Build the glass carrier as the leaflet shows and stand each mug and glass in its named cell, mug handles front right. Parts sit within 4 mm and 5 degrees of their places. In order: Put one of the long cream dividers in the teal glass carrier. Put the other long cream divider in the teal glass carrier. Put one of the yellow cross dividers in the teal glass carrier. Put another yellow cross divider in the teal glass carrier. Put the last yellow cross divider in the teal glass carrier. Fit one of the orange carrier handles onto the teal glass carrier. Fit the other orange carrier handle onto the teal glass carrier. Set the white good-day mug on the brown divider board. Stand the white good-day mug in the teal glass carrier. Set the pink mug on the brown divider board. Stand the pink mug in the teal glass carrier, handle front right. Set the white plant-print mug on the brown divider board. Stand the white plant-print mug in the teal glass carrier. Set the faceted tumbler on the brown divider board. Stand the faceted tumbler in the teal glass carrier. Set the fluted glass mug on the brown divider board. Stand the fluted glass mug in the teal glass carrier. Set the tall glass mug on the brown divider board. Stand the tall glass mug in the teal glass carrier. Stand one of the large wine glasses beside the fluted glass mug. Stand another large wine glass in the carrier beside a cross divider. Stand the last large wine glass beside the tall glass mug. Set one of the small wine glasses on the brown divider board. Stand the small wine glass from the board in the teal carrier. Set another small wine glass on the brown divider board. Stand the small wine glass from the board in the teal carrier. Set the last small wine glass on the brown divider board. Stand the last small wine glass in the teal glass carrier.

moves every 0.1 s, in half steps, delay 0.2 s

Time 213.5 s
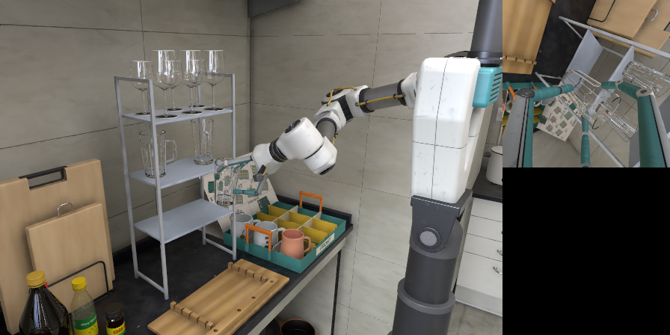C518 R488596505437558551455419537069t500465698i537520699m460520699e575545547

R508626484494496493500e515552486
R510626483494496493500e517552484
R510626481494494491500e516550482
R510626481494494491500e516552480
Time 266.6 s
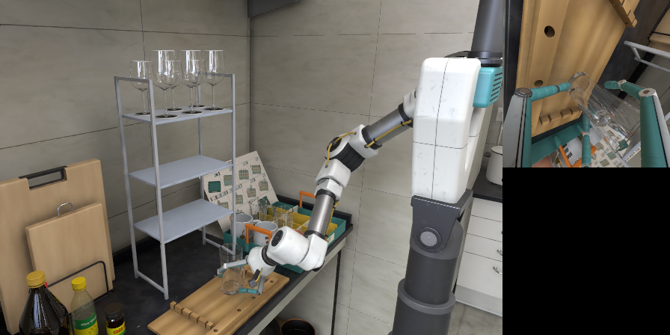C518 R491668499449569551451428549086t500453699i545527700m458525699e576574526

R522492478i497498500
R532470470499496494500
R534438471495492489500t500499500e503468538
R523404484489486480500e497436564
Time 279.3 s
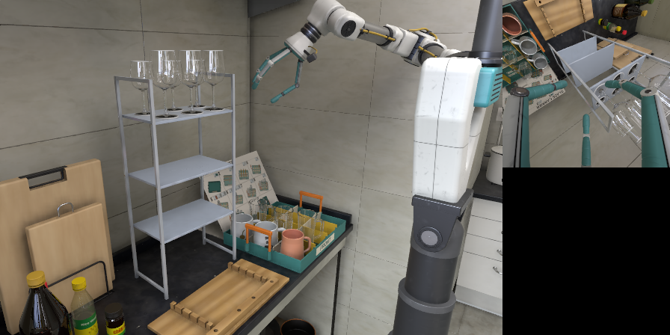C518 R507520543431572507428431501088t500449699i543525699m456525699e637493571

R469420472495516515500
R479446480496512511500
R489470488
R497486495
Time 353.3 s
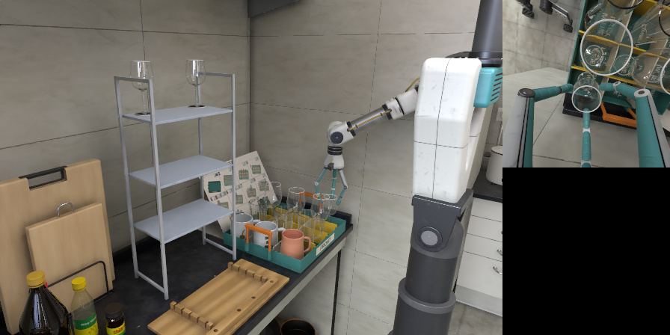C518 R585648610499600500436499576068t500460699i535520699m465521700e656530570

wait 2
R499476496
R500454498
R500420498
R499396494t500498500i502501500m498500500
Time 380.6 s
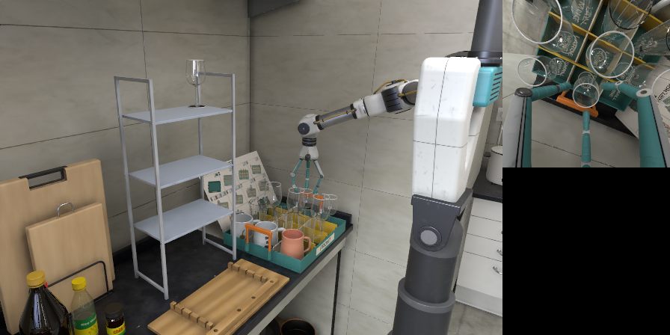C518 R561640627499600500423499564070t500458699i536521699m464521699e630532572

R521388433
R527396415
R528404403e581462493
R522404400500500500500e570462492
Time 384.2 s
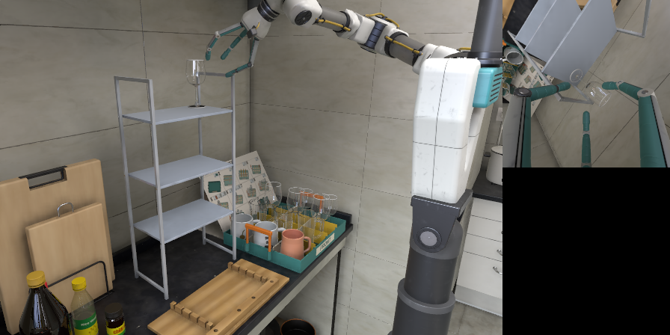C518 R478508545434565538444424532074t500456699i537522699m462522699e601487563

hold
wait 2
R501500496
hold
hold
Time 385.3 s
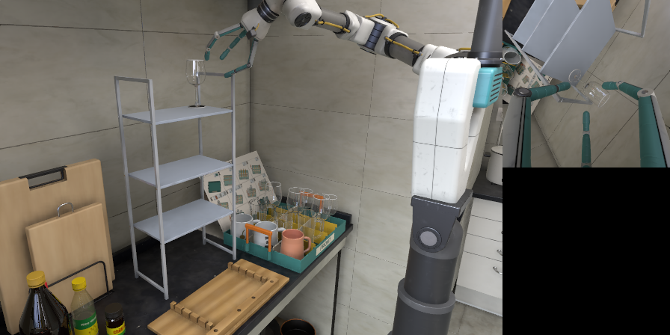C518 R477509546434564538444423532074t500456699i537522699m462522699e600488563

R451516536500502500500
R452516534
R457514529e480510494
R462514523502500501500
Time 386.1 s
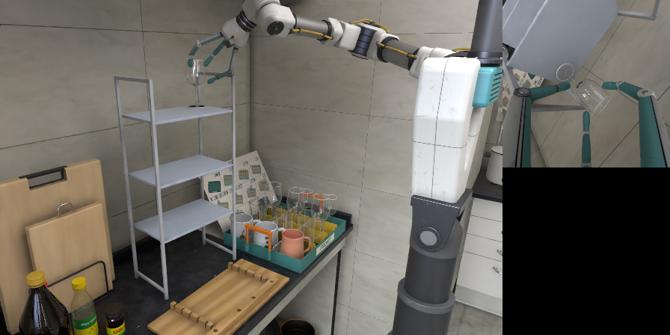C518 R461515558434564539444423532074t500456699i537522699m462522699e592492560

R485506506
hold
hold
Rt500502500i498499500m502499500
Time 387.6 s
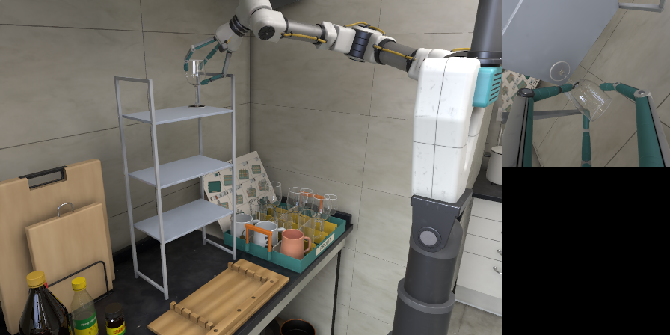C518 R457517561434564539445423532061t500463699i532518699m468519699e590493560

R504488491i486492497
R511482485
R523480476
R535484467
R544486461e527490510
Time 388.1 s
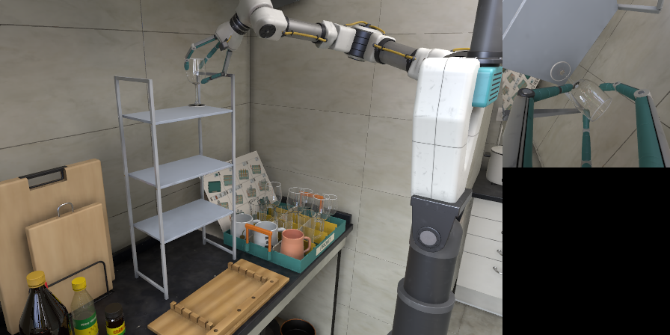C518 R460515558434564539445423532061t500463699i532518699m468519699e591492560

R549486456e527490510
R557488447e531488511
R568488439e536488512
R575490433e536490512
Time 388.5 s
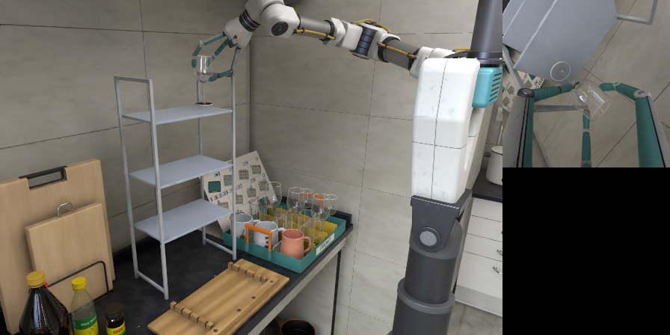C518 R469513551433564539445423532061t500463699i532518699m468519699e595490562

R577490433i485494497m514493497e535488510
R577490433e533488509
R575492433e530486507
R578494430e528486506
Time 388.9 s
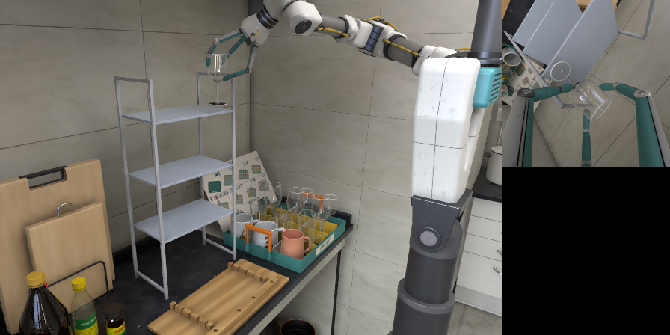C518 R481512541433564539445423532061t500464699i532519699m467519699e601488564

R578500428e524488505
R564528430e511500504
R544562434499500496500
R517594443
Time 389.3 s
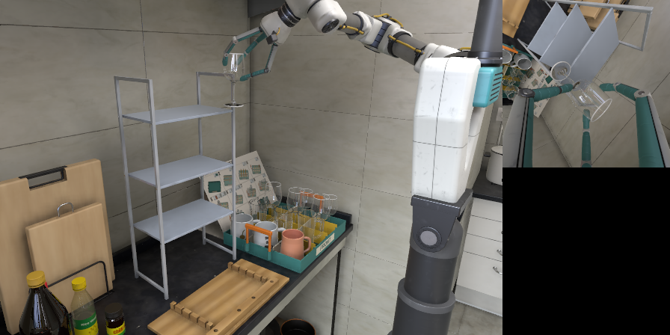C518 R495514528433563539445423532061t500464699i532519699m467519699e605486564

R499614451497500495500
R492622457e463558500
R490624459497500497500e463564499
R490624459499500496500e463564499
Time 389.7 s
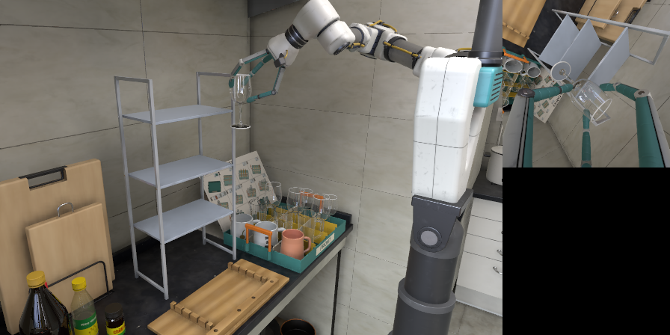C518 R496532521435566538443425533061t500464699i532519699m467519699e598493564

R491626461e465568498
R492626465499500496500e466572494
R492628467e470578497
R493628471498498499500t500509499i486493497m515494497e476582493
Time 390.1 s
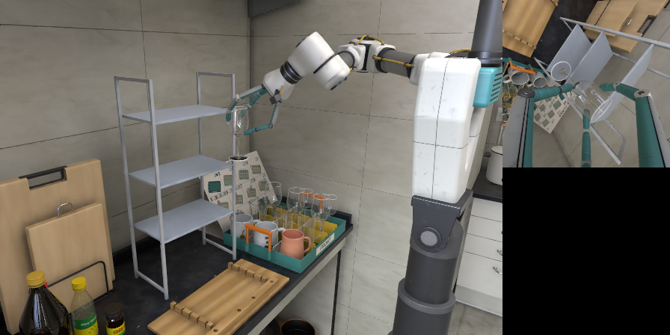C518 R494557514437568538441426534061t500464699i532519699m467519699e590505562

R493628471e482582492
R494628475498500499500e480580486
R496630474e482580484
R494630477500500498500e486578483
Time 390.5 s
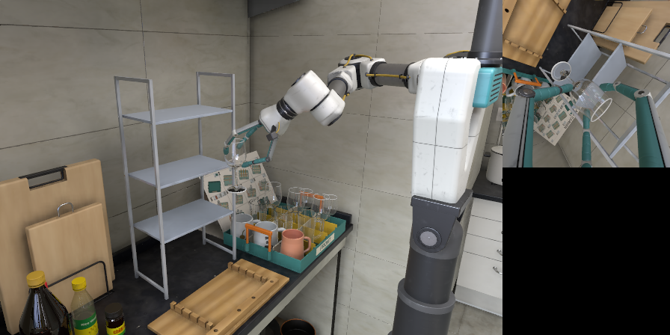C518 R493578510437568537441427534061t500464699i532519699m468519699e585519560

R496630476e490580482
R494628477500498498500e488578476
R494628475e490576476
R494628477e492574473
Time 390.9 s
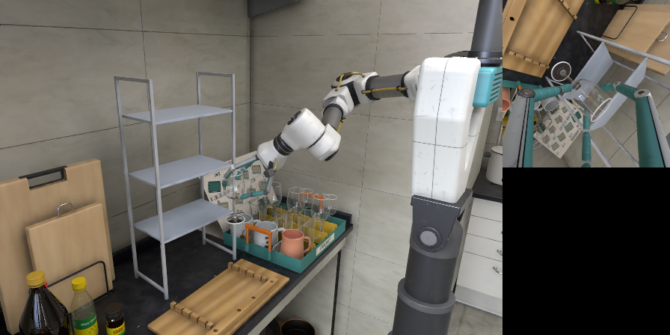C518 R492601507438569537440428535061t500464699i532519699m468519699e582533556

R494630477e493574471
R496630476500500498500e494574466
R496628476e496572464
R498620482e500566467
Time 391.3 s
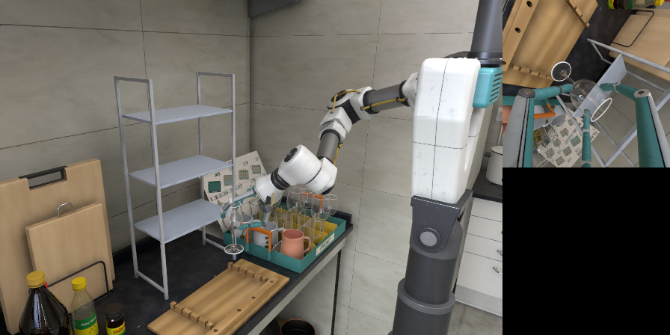C518 R490625503438570536439428535061t500464699i532519699m468519699e579546550

R499608488e504558472
R501582494i485494497e506542480
R499554496
R500528498
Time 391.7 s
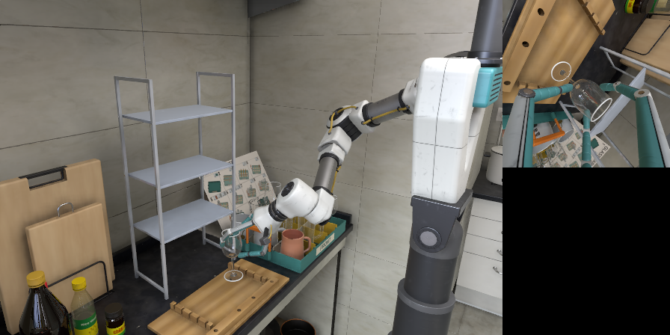C518 R490645501439570536439429535061t500464699i532519699m468519699e579557544

hold
hold
hold
hold
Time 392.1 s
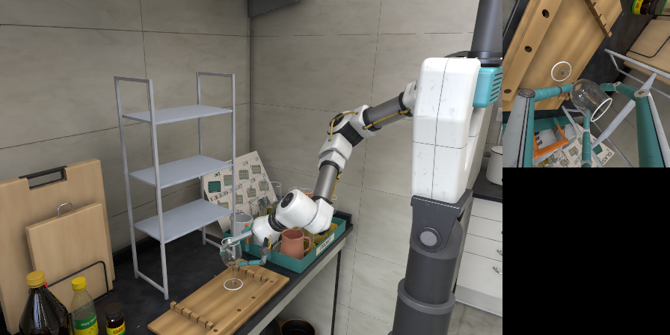C518 R490648501439570536439429535061t500464699i532519699m468519699e579559543

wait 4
R501510498501500504500
R503522497504500509500
R503528497504500509500
R503522495e514530490
R501514496
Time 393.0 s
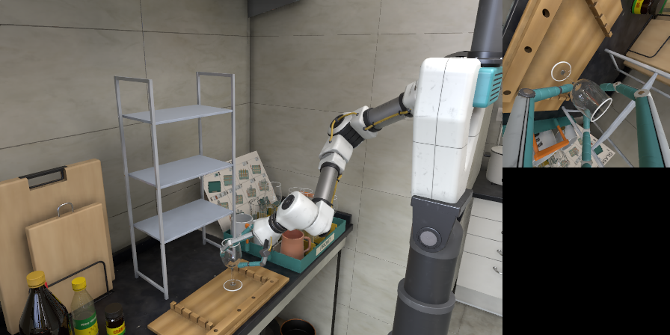C518 R490651501437568537441427534061t500464699i532519699m468519699e581563542

hold
hold
hold
Rt500504500i492497499m508497499
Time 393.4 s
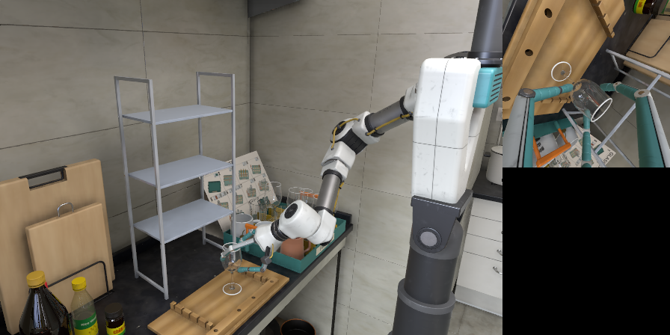C518 R490653501436567537442426534062t500464699i532519699m467520699e582565541

Rt500499500i500500501m500499500
Ri501500500m499500500
Rt500498500i501500500m499501500
Rt500498500i501501499m499501500
Rt500497500i502501500m498501500
Rt500492500i506504500m493503500
Ri506503500m494503500
Rm496502500
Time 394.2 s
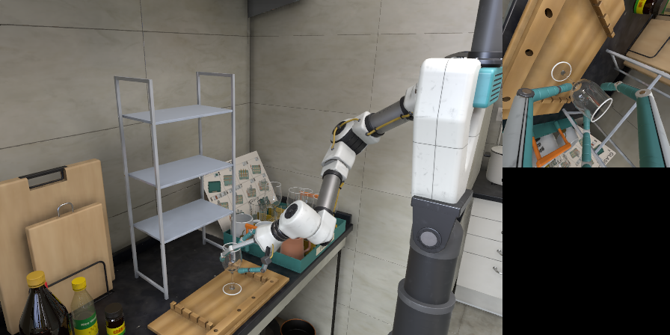C518 R490653501436567537442426534068t500460699i535521699m465521699e582565541

hold
R505492495
R512480491500500498500
R510456491494502493500
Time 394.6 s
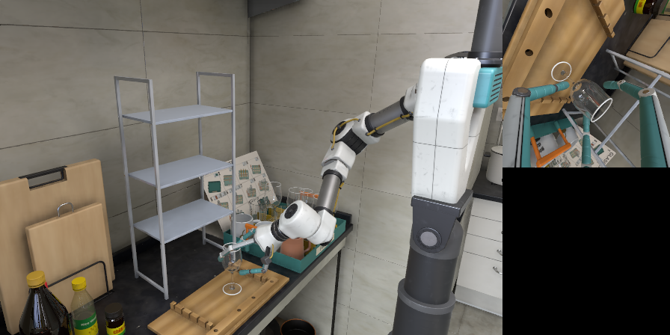C518 R490653501436567537442426534080t500454699i540523699m460523699e582565541

R503424497486506483500e495448532
R493404504480508476500e489424540
R485398506475508471500e484414539
R487418505474508467500t500501500i499499500m501499500e485422530
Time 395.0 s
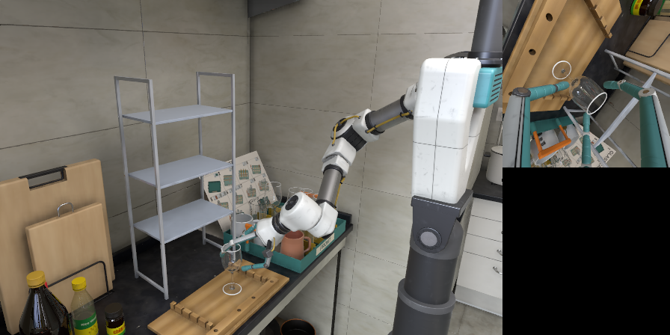C518 R492645500440572535439431538080t500454699i540523699m460523699e581558546

R487444505474510467500t500505500i493496500m507496500e484436520
R486470503473510465500t500502500i498499500m502499500
R487490505471510466500t500503500i497498500m503498500
R486502503471508466500t500500501i501501500m499501500
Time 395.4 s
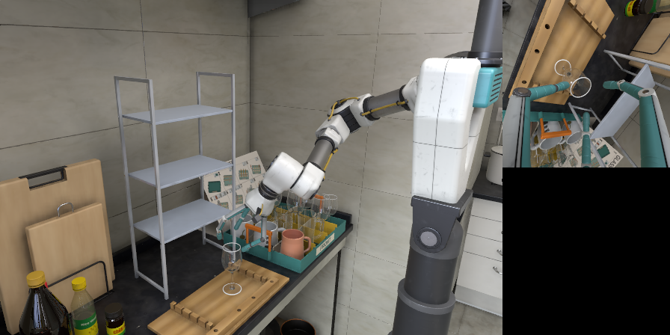C518 R490633501460588524429453553071t500457699i536521699m464521699e578546550

R487510505472508468500t500500501m499500500
R491514504475508473500t500499500
R494520501483506481500
R498518499491504490500e492498494
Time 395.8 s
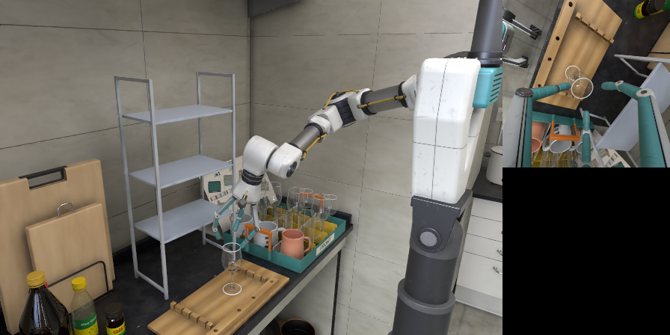C518 R489635502479597509425478562073t500457700i537522699m463521699e575543548

R500512498e495498495
R500502498500500498500e498498499
hold
hold
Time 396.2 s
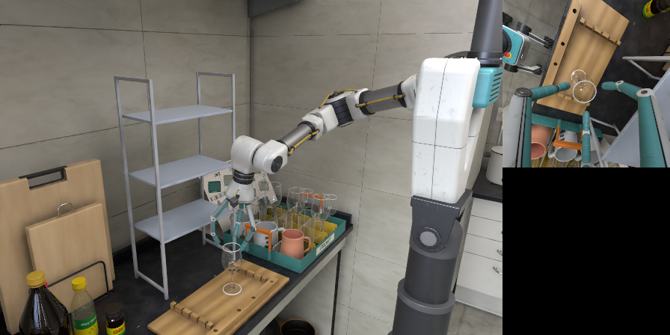C518 R489638502484598506425484564073t500457700i537522699m463521699e574543547

hold
R501510496
R501522496
R503536495
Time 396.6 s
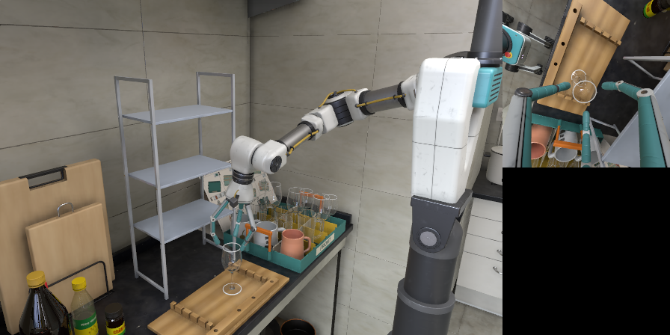C518 R489638502484599506425484564073t500457700i537522699m463521699e574543547

R501540496500500502500
R501536498
R501528496
hold
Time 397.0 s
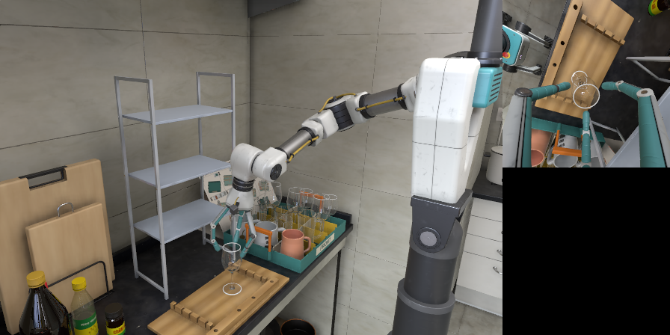C518 R489645501484598506425484564073t500457700i537522699m463521699e575548546

hold
R500500498
Rt500503500i498498500m502499500
Rt500505500i496497500m504498500
Rt500505500m504498500
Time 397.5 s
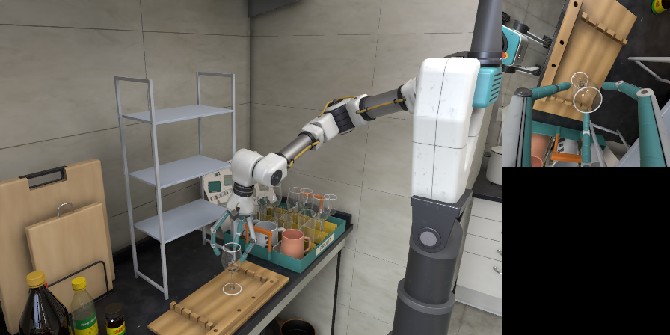C518 R489647501483598506425484564072t500457700i537521699m463521699e575549545

Rt500505500i496498500m504498500
Rt500505500i496498500m504498500
Rt500505500i496498500m504498500
Rt500505500i496498500m504498500
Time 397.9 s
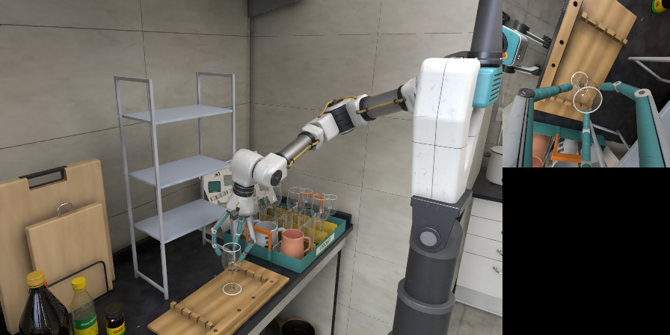C518 R489647501483598506425484564061t500463700i532519699m467519699e575549545

Rt500501500i496498500m500499500
Rt500502499i497498499m503498499
R501498498t500507498i492495498m509495498
Rt500511498i488493497m514492497
Rt500512498i486492497m515491497
hold
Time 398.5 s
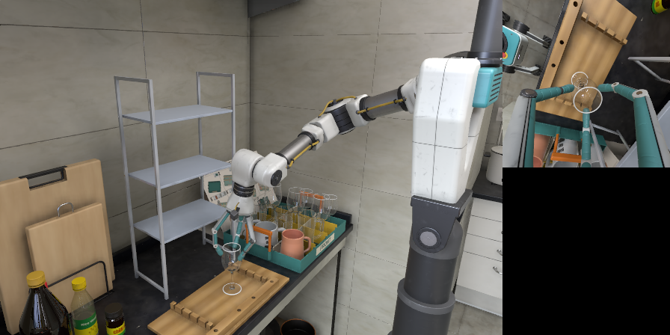C518 R489647501483598506425484564054t500468699i529516699m470517699e575549545

Rt500510498
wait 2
R500478498
R500456498e498472511
R504424507e503456522
R511406520502502500500e514444534
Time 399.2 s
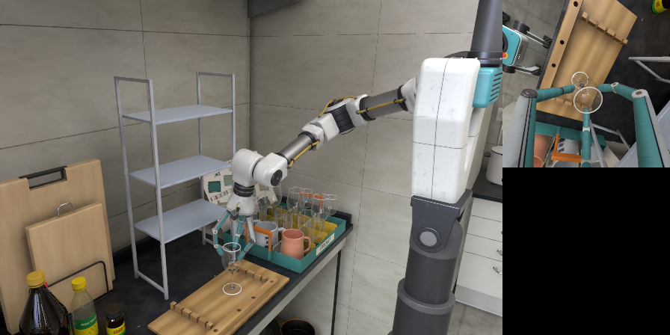C518 R489645501483598506425484564053t500468699i529516699m470517699e575547546

R526408549e536442549
R539420577500504500500i486494497m515492496
R548434600
R552442607500504498500
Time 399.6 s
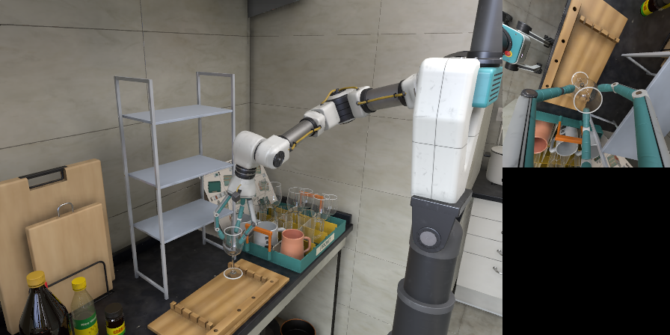C518 R492631507483598506426483565053t500468699i529516699m470517699e580538554

R552446607
R552448607500504498500e583460548
R550448607500504500500e582460542
R550446607500504500500e583458538
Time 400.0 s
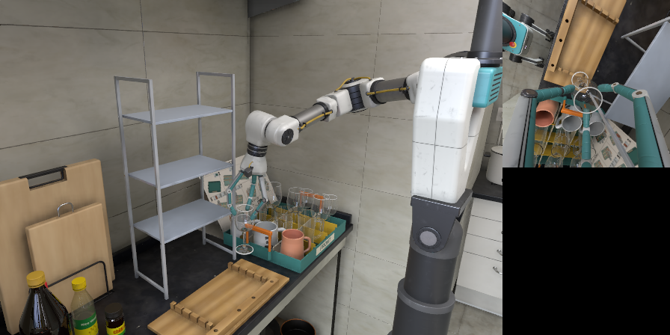C518 R501621526483598506427483566053t500468699i528517699m470517699e595531564

R550448607502504500500e582464532
R550448609502504500500e578466527
R549452612501504498500e575472521
R547454614500504498500e574474517
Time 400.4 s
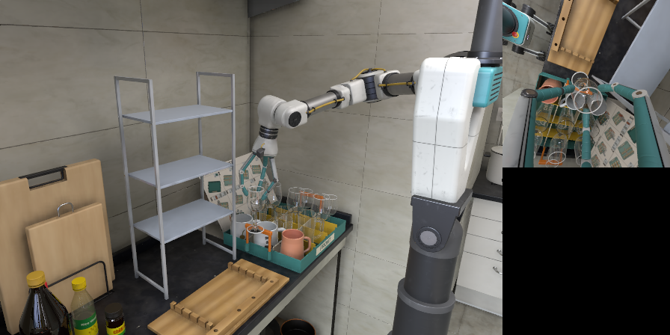C518 R509612546483598507429483568053t500468699i528517699m470517699e609524570

R546460615500506498500e567480513
R544462617e562482510
R540464618502504500500e551482507
R539468620502504500500e542484504
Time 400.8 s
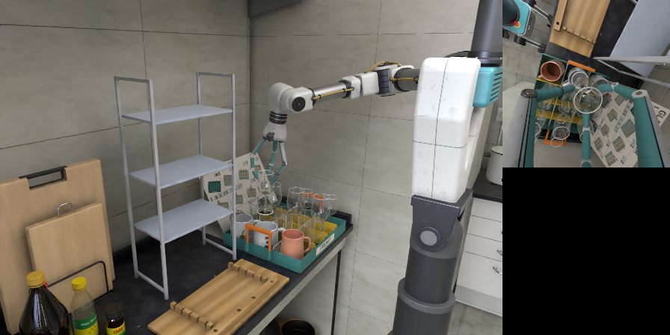C518 R519604570484598507431484571053t500468699i528517699m470517699e621520573

R537472621502506500500e534488504
R535474623e525492500
R535476623502504500500e515494501
R533476624502504500500e506492501
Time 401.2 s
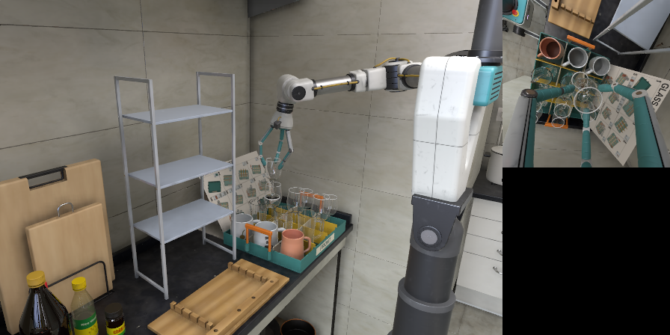C518 R524600589484598507433484572053t500468699i528517699m470517699e627518573

R535484621502504500500e496496499
R533480624502504500500e485498499
R532476626502504500500e474496496
R533482622502504500500e464500496
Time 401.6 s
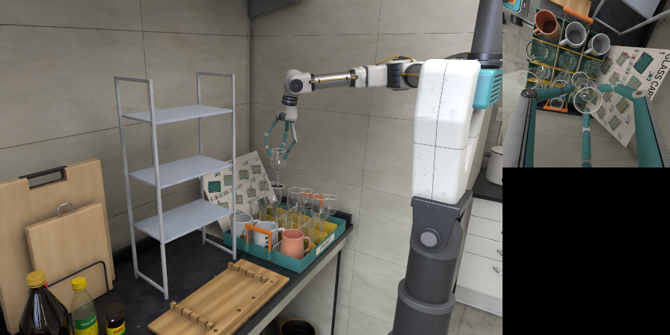C518 R531596615484598508434484574053t500468699i528517699m470517699e628516573

R530488620502504501500e447504494
R529502614502504500500
R522534583502504500500
R513564544i485494496
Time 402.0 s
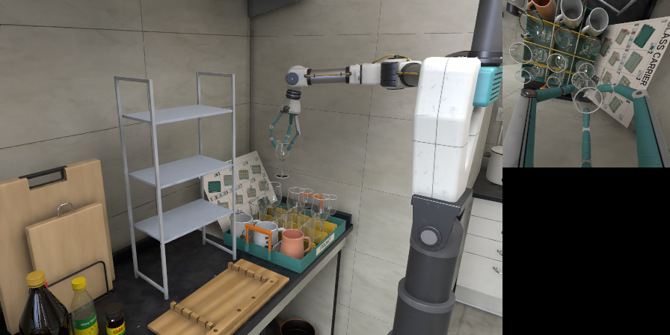C518 R536595637485598508436484575053t500468699i528517699m470517699e620517572

R505568513
R504550501
R501524496
hold
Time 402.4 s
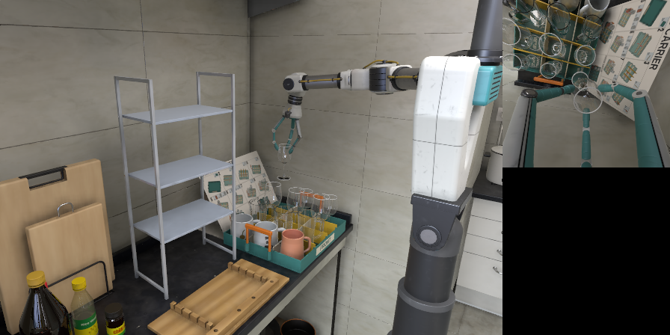C518 R538605643485599508437484576053t500468699i528517699m470517699e614522571

R501498494
hold
hold
hold
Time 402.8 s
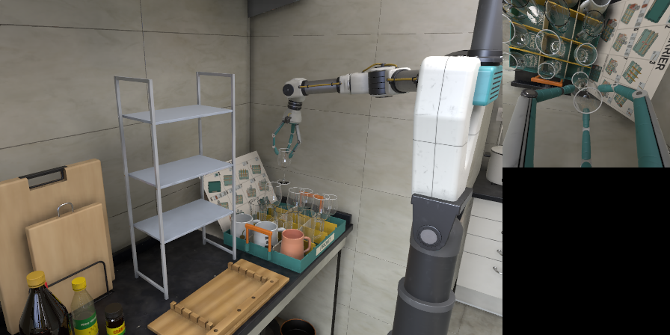C518 R538607643485598509437484576053t500468699i528517699m470517699e614523571

hold
R503494493
Rm516493496
R503494493
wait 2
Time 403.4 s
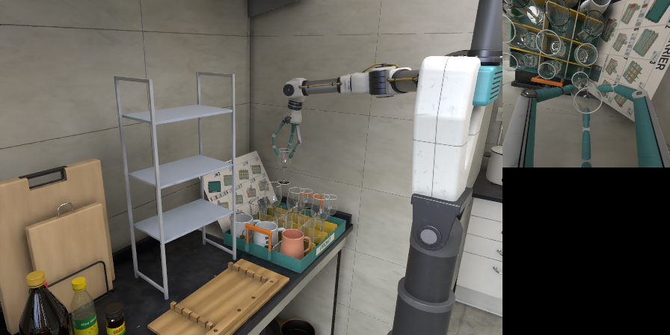C518 R538607643485598509437484576053t500468699i528517699m470518699e615523571

R501498494e491512498
R501510494e491542496
R501528494e492574494
R503546493e490598492
R503560495e485608489
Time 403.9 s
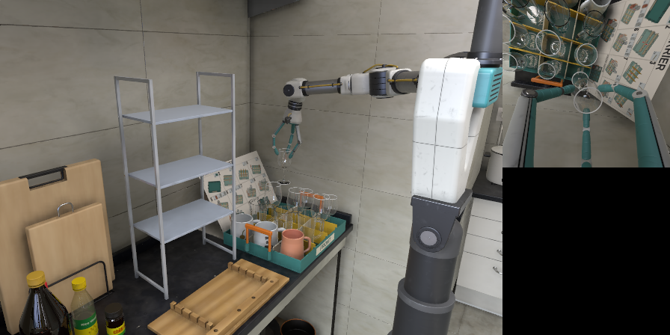C518 R538608643485598509437483576053t500469699i528517699m470518699e615528571

R501562496e483602488
R501558496e483592490
R501554496e483586490
R501550496e481584490
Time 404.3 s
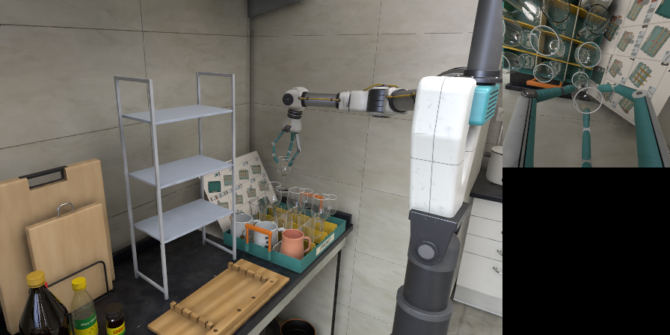C518 R538619643485599509437484576053t500469699i528517699m470518699e614546570

R503550495e479584489
R501542496e479578489
R501528496e479568489
Re479544489
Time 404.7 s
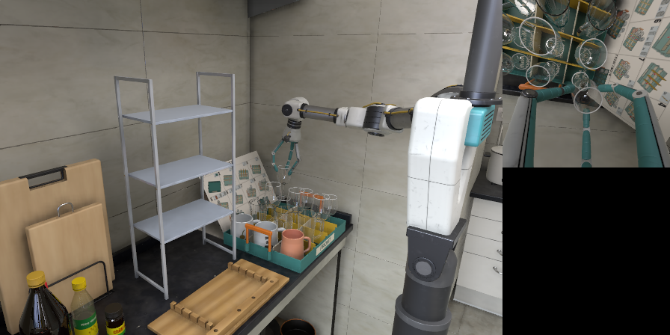C518 R538630643485598509437484576053t500469699i528517699m470518699e612561568

hold
hold
R503498493
hold
